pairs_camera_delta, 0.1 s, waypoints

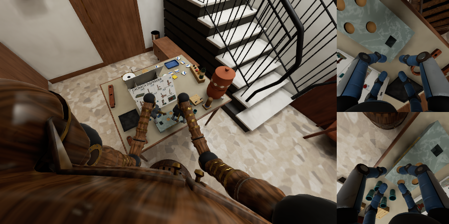R 102 51 1012, 0 51 86, -44 -77 46, 55, tips 0 -37 179, 37 0 179, 0 37 179, -37 0 179. L -128 52 1010, 0 50 87, 38 80 -46, 55, tips 0 37 178, 37 0 179, 0 -37 178, -37 0 178. Base. Camera 1018, 0 -51 -86

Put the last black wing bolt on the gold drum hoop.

R: position x=+0 y=+0 z=+0 grip=-1 thumb thumb_x=+0 thumb_y=+0 thumb_z=+0 index index_x=+0 index_y=+0 index_z=+0 middle middle_x=+0 middle_y=-1 middle_z=+0 ring ring_x=+0 ring_y=+0 ring_z=+0 | L: position x=+0 y=+0 z=+0 grip=-1 thumb thumb_x=+0 thumb_y=+0 thumb_z=+0 index index_x=+0 index_y=+0 index_z=+0 middle middle_x=+0 middle_y=-1 middle_z=+0 ring ring_x=+0 ring_y=+0 ring_z=+0 | base forward=+114 left=-76 turn_left=+2.9
